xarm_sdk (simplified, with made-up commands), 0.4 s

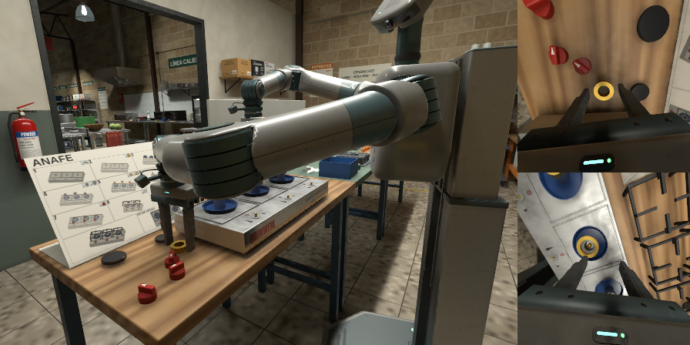R 537 -41 176, 1 0 -100, 73 -68 1, 76. L 614 344 21, 0 0 -100, 99 -16 0, 69. Base. Camera 166 920 375, 34 -91 -23, -94 -34 -3
right.set_servo_cartesian([536.6, -40.8, 175.7, 179.7, -0.1, 47.1])
right.set_gripper_position(506)
left.set_servo_cartesian([614.4, 344.2, 20.9, -179.9, 0.0, 80.6])
left.set_gripper_position(460)
base.move(0.0, 0.0, 0.0)

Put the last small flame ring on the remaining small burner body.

right.set_servo_cartesian([586.4, -165.2, 170.6, 179.5, 0.1, 53.9])
left.set_servo_cartesian([614.8, 343.6, 19.5, -179.8, 0.1, 80.6])
left.set_gripper_position(239)
base.move(-0.1, 0.0, 0.0)
